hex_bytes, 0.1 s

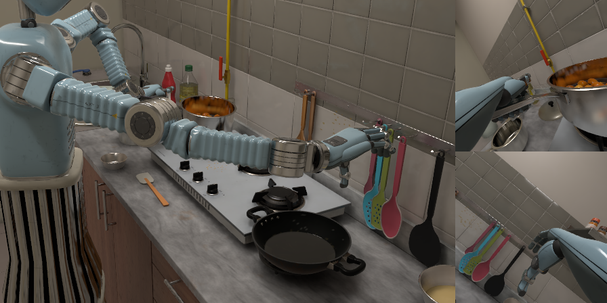R 305 479 1059, 41 87 28, 71 -50 49, 95, tips 16 34 126, 25 145 127, 6 145 127, -11 145 122, -28 148 106. L -222 631 1862, 30 92 24, -20 30 -93, 0, tips 56 -137 65, 22 -72 84, 5 -74 78, -13 -71 68, -30 -69 59. Camera 779, 1 39 92, 100 -3 0

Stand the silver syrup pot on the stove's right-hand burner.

7FF7FF80080080080020180080080080080080080080080080080080080080080086B8448117F183982FFFF800800800800800800800800800800800800800800800
